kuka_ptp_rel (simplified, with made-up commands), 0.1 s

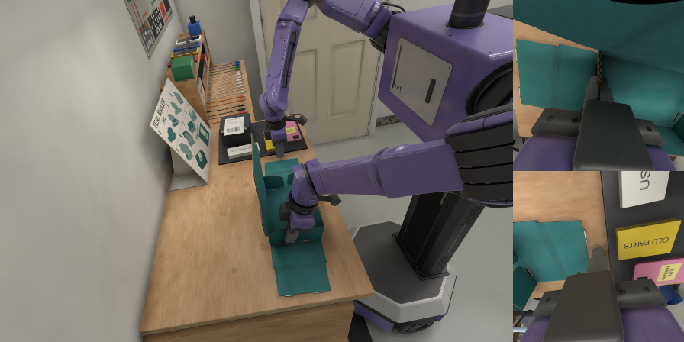R joints 128 18 24 109 -45 -42 63, 458 -177 20, 1 0 -100, 0 -100 0, 0. L joints 117 35 38 112 -86 -52 87, 501 174 23, 28 -1 -96, -7 -100 -1, 7. Torso joints 772. Base. Camera 552 578 642, 0 -74 -67, -98 13 -15

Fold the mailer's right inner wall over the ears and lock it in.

L: GRIP(4.5)
